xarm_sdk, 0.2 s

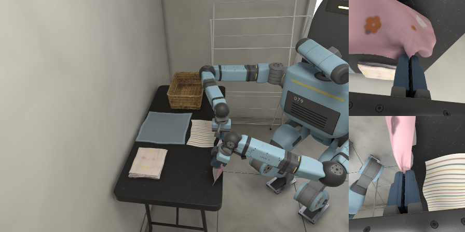R 568 -215 867, 0 0 -100, 71 -70 0, 2. L 729 -84 872, 30 -29 -91, 71 71 0, 2. Camera 1287 515 1783, -41 -69 -60, -82 57 -9
right.set_servo_cartesian([568.2, -215.0, 866.6, -179.9, -0.1, 45.3])
right.set_gripper_position(15)
left.set_servo_cartesian([729.1, -84.5, 871.7, 179.7, 24.7, 134.9])
left.set_gripper_position(20)

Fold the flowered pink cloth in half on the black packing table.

right.set_servo_cartesian([539.1, -189.0, 866.4, -179.7, 0.0, 45.3])
right.set_gripper_position(0)
left.set_servo_cartesian([700.6, -58.4, 871.2, 179.9, 24.5, 134.9])
left.set_gripper_position(49)
